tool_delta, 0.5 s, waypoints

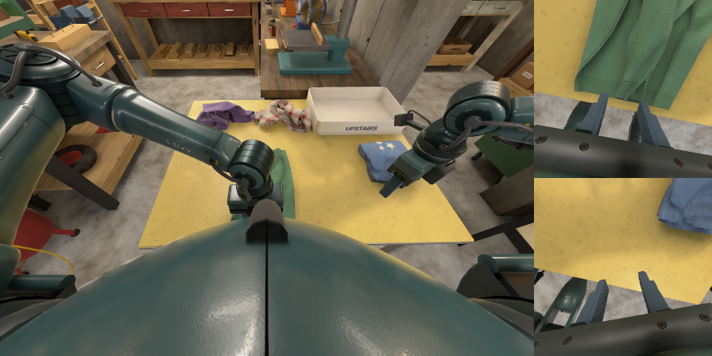R 303 365 235, 0 100 0, 88 0 48, 45. L -22 431 186, 1 100 -1, 100 -1 2, 43. Base. Head 0 54. Camera 1323, 0 81 58, 100 0 0

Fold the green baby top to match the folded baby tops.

L499401473500499503502 B500500500 E500500
